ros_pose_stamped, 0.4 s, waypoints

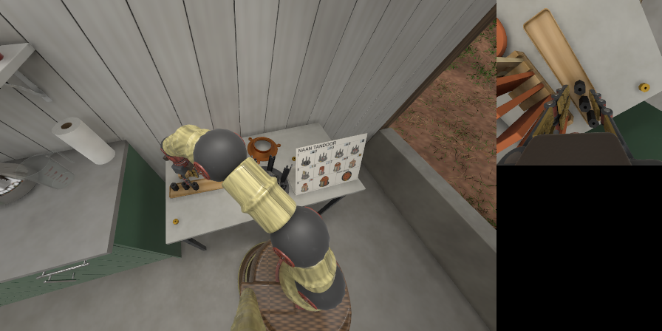R 464 515 121, -1 -2 -100, -97 25 0, 42. Base. Camera 47 201 923, 54 1 -84, 3 -100 1
pose: {position: {x: 0.4640, y: 0.5151, z: 0.1212}, orientation: {x: 0.613, y: -0.790, z: 0.005, w: 0.007}}
gripper: {position: 0.0424}
base: {forward: 0.0000, left: 0.0000, turn_left: 0.000}

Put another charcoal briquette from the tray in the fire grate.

pose: {position: {x: 0.4636, y: 0.5220, z: 0.0546}, orientation: {x: 0.602, y: -0.798, z: 0.001, w: 0.000}}
base: {forward: 0.0001, left: -0.0001, turn_left: 0.000}
